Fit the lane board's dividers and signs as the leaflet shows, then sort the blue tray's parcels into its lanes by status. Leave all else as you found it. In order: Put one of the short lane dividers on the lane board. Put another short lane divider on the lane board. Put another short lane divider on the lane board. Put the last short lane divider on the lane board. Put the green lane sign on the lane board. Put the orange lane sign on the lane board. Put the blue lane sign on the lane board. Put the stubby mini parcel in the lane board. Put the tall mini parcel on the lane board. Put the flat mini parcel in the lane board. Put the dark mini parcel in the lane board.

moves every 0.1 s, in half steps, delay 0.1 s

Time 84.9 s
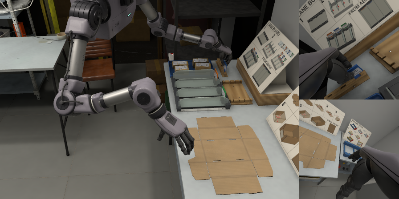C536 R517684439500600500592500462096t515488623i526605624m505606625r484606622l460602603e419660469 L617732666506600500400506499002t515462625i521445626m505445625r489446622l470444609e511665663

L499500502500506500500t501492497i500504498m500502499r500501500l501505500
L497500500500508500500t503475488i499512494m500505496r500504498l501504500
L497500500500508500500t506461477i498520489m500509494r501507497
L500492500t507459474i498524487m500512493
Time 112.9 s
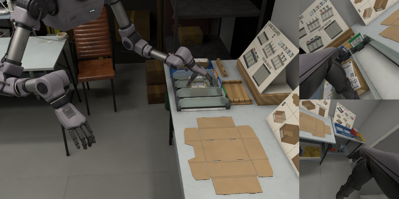C536 R429684451500600500578500438096t515488623i526605624m505606625r484606622l460602603e343660507 L567732608501600497400501497096t511522619i528377616m505382624r483382617l459392599e469677646

L484466562500498500500
L477486588
L474496604502500501500
L476498606502500501500
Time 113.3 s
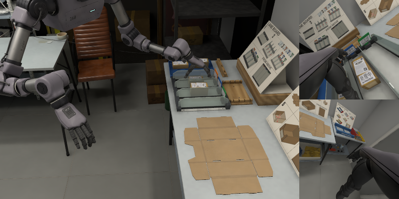C536 R429684451500600500578500438096t515488623i526605624m505606625r484606622l460602603e343660507 L563726623501600497400501496096t511522619i528377615m505382624r483382617l459392599e465674666

L473500609
L473500609502498501500
L475502607
L474506604
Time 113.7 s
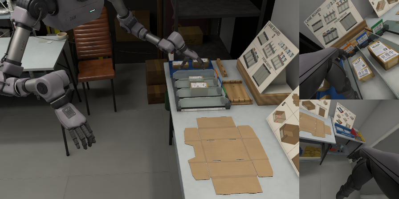C536 R429684451500600500578500438096t515488623i526605624m505606625r484606622l460602603e343660507 L557726647500600499400500496096t511523619i528377615m505382624r483382617l459392599e463661692

L472512607
L473518609502498501500
L476520603
L476522603
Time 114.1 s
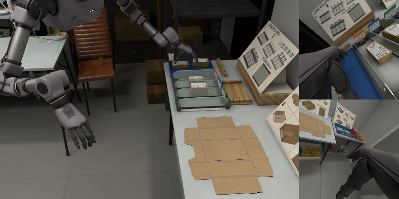C536 R429684451500600500578500438096t515488623i526605624m505606625r484606622l460602603e343660507 L551729671500600499400500495096t511523618i528377615m505382624r483382617l459392599e464642710

L478522591
L480522573
L489516541
L494508519
